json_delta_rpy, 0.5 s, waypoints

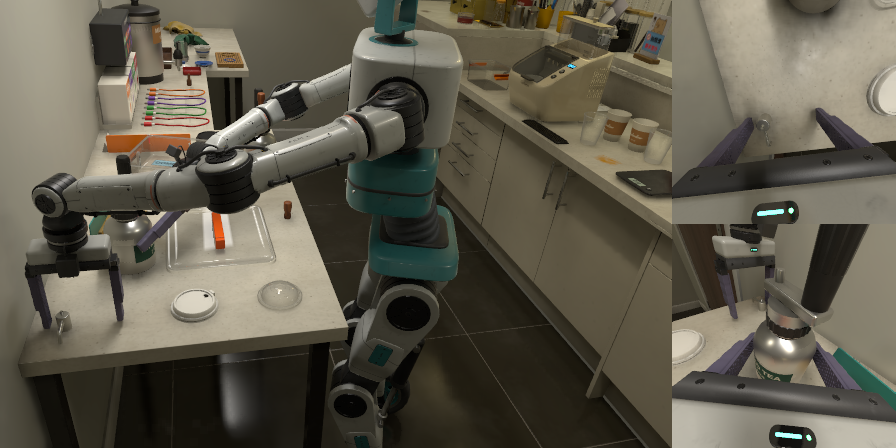R 598 193 874, 42 78 -46, 88 -48 0, 99. L 591 406 823, 0 0 -100, -93 -36 0, 116. Base. Camera 73 1150 1521, 6 -86 -50, -99 -11 7

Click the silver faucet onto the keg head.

{"right": {"position": {"x": 0.3, "y": 0.3, "z": 0.2}, "rotation": {"roll": 0.1, "pitch": -0.2, "yaw": 0.0}, "grip": 0.70}, "left": {"position": {"x": 0.0, "y": 0.0, "z": -2.0}, "rotation": {"roll": 0.0, "pitch": -0.1, "yaw": 0.0}}, "base": {"forward": -0.2, "left": 0.0, "turn_left": 0.0}}
